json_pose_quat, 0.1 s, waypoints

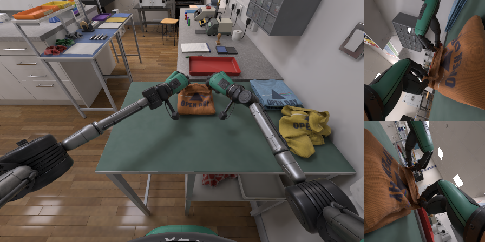R 691 -139 971, 78 6 -63, 40 72 56, 0, tips 17 44 123, 23 58 126, 4 55 125, -12 50 122, -28 52 110. L 686 -1 972, 77 -7 -63, -36 77 -53, 1, tips 16 -45 121, 22 -61 125, 4 -60 124, -12 -56 122, -28 -58 109. Base. Head 0 45. Camera 104 0 1376, 67 0 -74, 0 -100 0
{"right": {"position": [0.691, -0.139, 0.971], "rotation": [0.391, 0.322, 0.842, 0.186], "gripper": 0.000, "thumb": [0.017, 0.044, 0.123], "index": [0.023, 0.058, 0.126], "middle": [0.004, 0.055, 0.125], "ring": [-0.012, 0.050, 0.122], "little": [-0.028, 0.052, 0.110]}, "left": {"position": [0.686, -0.001, 0.972], "rotation": [0.392, -0.291, 0.854, -0.176], "gripper": 0.001, "thumb": [0.016, -0.045, 0.121], "index": [0.022, -0.061, 0.125], "middle": [0.004, -0.060, 0.124], "ring": [-0.012, -0.056, 0.122], "little": [-0.028, -0.058, 0.109]}, "base": [0.000, 0.000, 0.000], "head": [0.000, 0.785]}

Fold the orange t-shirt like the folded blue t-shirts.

{"right": {"position": [0.700, -0.140, 0.956], "thumb": [0.018, 0.059, 0.115], "index": [0.020, 0.044, 0.121], "middle": [0.005, 0.051, 0.123], "ring": [-0.012, 0.051, 0.122]}, "left": {"position": [0.696, -0.001, 0.958], "rotation": [0.393, -0.291, 0.854, -0.177], "gripper": 0.000, "thumb": [0.017, -0.056, 0.116], "index": [0.020, -0.051, 0.122], "middle": [0.005, -0.056, 0.123]}, "head": [0.000, 0.784]}
